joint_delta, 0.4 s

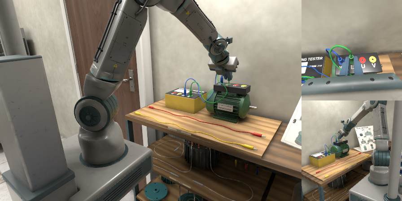R joints 61 22 38 108 18 13 -41, 616 -240 207, 71 -6 -70, -8 -100 0, 11. Torso joints 523. Camera -292 -500 406, 74 59 -31, 61 -79 -6

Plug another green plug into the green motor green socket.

R503513505509499481493490
